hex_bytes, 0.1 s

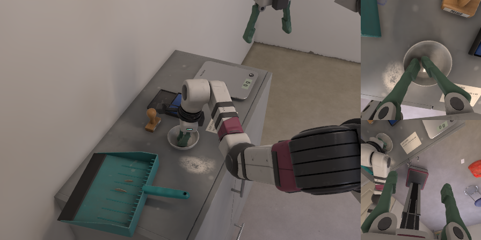R 205 498 816, 0 100 0, 94 0 34, 100. L -30 827 745, -20 98 6, -7 -7 100, 5. Camera 1653, -3 70 71, 100 4 0

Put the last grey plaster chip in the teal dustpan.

8008008008008008000007F8802804800800800EC7
